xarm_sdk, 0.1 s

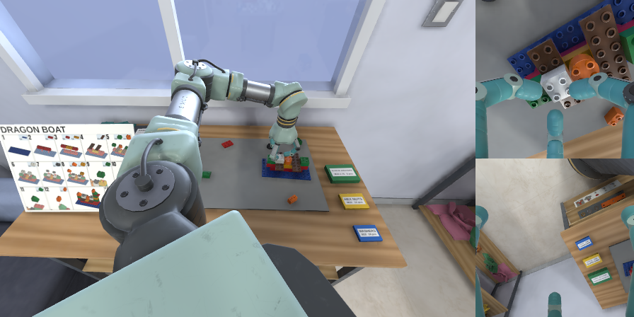R 426 -153 382, 0 0 -100, 0 100 0, 142, tips 0 -82 147, 71 41 147, -71 41 147. L 465 436 89, 0 0 -100, 81 -58 0, 31, tips 0 25 133, 20 -11 132, -20 -11 132. Base. Head 59 46. Camera 67 71 610, 35 60 -72, 86 -51 0
right.set_servo_cartesian([426.0, -153.2, 382.4, -179.9, -0.1, -180.0])
right.set_gripper_position(850)
right.move_thumb(0.0, -81.8, 146.7)
right.move_index(70.7, 40.8, 146.7)
right.move_middle(-70.7, 40.8, 146.7)
left.set_servo_cartesian([465.2, 436.0, 89.0, 180.0, 0.1, 54.4])
left.set_gripper_position(185)
left.move_thumb(0.0, 24.6, 132.7)
left.move_index(20.1, -11.0, 131.8)
left.move_middle(-19.9, -10.9, 132.0)
base.move(0.0, 0.0, 0.0)
head.move(59.3, 46.0)

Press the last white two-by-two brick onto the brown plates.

right.set_servo_cartesian([425.8, -153.2, 382.4, -179.9, -0.1, -180.0])
right.move_index(70.7, 40.8, 146.8)
left.set_servo_cartesian([438.8, 441.5, 100.3, 180.0, 0.2, 54.4])
left.set_gripper_position(207)
left.move_thumb(0.0, 25.5, 133.1)
left.move_index(22.1, -13.1, 132.9)
left.move_middle(-22.3, -12.5, 131.9)
